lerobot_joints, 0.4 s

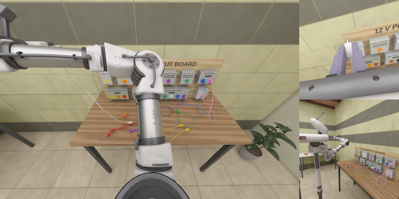R joints 0 120 -70 106 44 -111 86, 649 381 1336, 98 7 -20, 7 -100 -1, 13. Torso joints 637. Base. Camera 255 5 1438, 76 4 -65, 6 -100 0
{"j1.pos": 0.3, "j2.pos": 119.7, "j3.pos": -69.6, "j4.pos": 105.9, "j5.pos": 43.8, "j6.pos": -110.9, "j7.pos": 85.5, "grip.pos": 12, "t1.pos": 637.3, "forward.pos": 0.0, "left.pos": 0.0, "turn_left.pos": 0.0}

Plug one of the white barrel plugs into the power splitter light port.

{"j1.pos": -5.5, "j2.pos": 118.0, "j3.pos": -62.8, "j4.pos": 101.9, "j5.pos": 24.1, "j6.pos": -113.5, "j7.pos": 70.4, "grip.pos": 0, "t1.pos": 636.8, "forward.pos": 0.0, "left.pos": 0.0, "turn_left.pos": 0.0}
